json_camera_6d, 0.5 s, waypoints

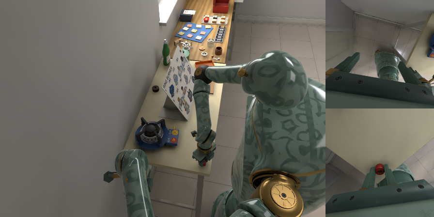R 197 258 1215, 8 67 74, 74 -53 41, 26. L -70 292 845, 7 67 74, 25 -73 64, 110. Base. Camera 1102, -7 -67 -74
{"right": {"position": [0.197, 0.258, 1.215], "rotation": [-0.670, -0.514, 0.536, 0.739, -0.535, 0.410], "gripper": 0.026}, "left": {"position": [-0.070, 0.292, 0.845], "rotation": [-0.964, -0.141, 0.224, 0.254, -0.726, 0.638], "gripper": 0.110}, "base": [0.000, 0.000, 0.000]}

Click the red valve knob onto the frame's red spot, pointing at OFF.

{"right": {"position": [0.195, 0.241, 1.197], "rotation": [-0.670, -0.514, 0.536, 0.739, -0.534, 0.411], "gripper": 0.000}, "left": {"position": [-0.070, 0.292, 0.845], "rotation": [-0.964, -0.141, 0.224, 0.254, -0.727, 0.638], "gripper": 0.110}, "base": [0.000, 0.000, 0.000]}
